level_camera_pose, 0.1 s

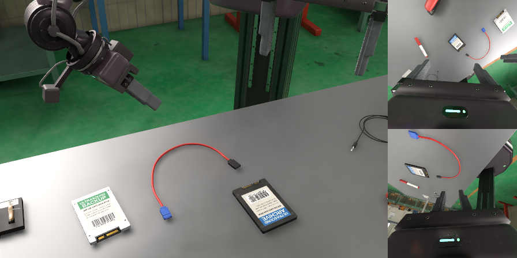R -82 423 597, 63 76 15, -54 29 79, 32. L 150 257 463, 0 100 0, -91 0 41, 110. Camera 560, 0 64 77, 100 0 0
R480606399563576515446529579032 L538564366500600500409500541110

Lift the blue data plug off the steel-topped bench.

R481609393553583514430534563032
